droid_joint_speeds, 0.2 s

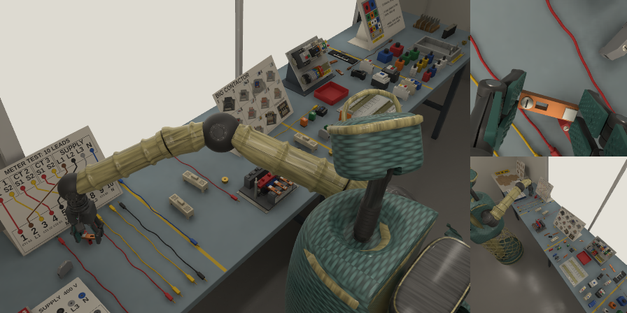R joints 110 -18 48 54 -43 -67 105, 822 320 104, 1 0 -100, 77 64 1, 56. Torso joints 629. Base. Camera -178 663 1298, 51 -54 -67, -73 -69 0

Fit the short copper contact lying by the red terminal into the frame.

[0.09, 0.07, 0.15, 0.03, -0.07, -0.16, -0.90, 0.55, 0.000, 0.000, 0.000, 0.00]
